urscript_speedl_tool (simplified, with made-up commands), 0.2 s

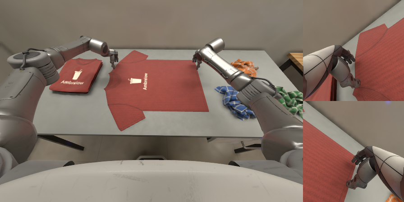R 336 578 697, 0 100 -1, 1 1 100, 65, tips 12 10 134, 25 91 135, 6 91 135, -11 92 131. L -279 584 709, 0 100 -1, -1 -1 -100, 64, tips 12 -11 134, 25 -91 135, 6 -91 135, -11 -92 131. Base. Head 0 57. Camera 1438, 0 84 53, 100 0 0

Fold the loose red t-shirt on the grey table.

right: speedl(in_tool([0.007, 0.037, 0.078, 0.00, 0.00, 0.00]), a=5)
right: rq_move(97)
right: set_thumb([0.000, 0.000, 0.000])
right: set_index([0.000, 0.000, 0.000])
right: set_middle([0.000, 0.000, 0.000])
right: set_ring([0.000, 0.000, 0.000])
left: speedl(in_tool([-0.023, -0.015, 0.066, 0.00, 0.00, 0.00]), a=5)
left: rq_move(97)
left: set_thumb([0.000, 0.000, 0.000])
left: set_index([0.000, 0.000, 0.000])
left: set_middle([0.000, 0.000, 0.000])
left: set_ring([0.000, 0.000, 0.000])
set_base([0.000, 0.000, 0.00])
set_head([0.00, 0.00])
